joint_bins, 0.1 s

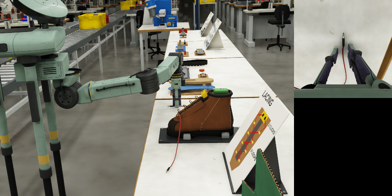R joints 14 97 -87 80 -83 95 -104, 755 261 18, 0 0 -100, 17 98 0, 28. Torso joints 617. Base. Camera 463 -1659 647, 7 95 -29, 100 -8 -5

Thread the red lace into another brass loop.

128 128 128 128 128 128 128 34 128 128 128 128
